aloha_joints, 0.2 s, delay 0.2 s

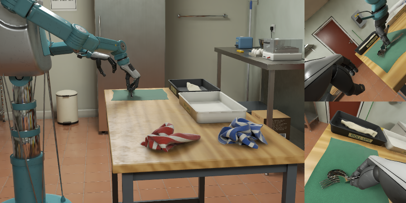R joints 58 3 -75 52 38 -65 87, 545 -7 35, -18 33 -93, 84 -44 -32, 0, tips 12 41 124, 21 46 124, 4 51 125. L joints 0 35 -27 118 -3 -49 41, 442 209 88, 34 -5 -94, -93 13 -34, 40, tips 15 -19 125, 21 -74 125, 4 -74 125. Torso joints 459. Base. Camera 369 -2222 437, 13 97 -21, 99 -13 -1
[0.004, 0.619, -0.480, 2.061, -0.058, -0.852, 0.712, 0.42, 0.015, -0.019, 0.125, 0.021, -0.074, 0.125, 0.004, -0.074, 0.125, 1.011, 0.044, -1.312, 0.914, 0.657, -1.137, 1.527, 0.00, 0.012, 0.041, 0.124, 0.021, 0.046, 0.124, 0.004, 0.051, 0.125, 0.459, 0.000, 0.000, 0.000]

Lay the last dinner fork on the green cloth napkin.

[0.004, 0.619, -0.480, 2.061, -0.058, -0.852, 0.712, 0.42, 0.015, -0.019, 0.124, 0.021, -0.075, 0.125, 0.004, -0.073, 0.125, 1.053, 0.032, -1.433, 0.928, 0.619, -1.111, 1.399, 0.00, 0.012, 0.039, 0.124, 0.021, 0.050, 0.126, 0.004, 0.054, 0.125, 0.459, 0.000, 0.000, 0.000]
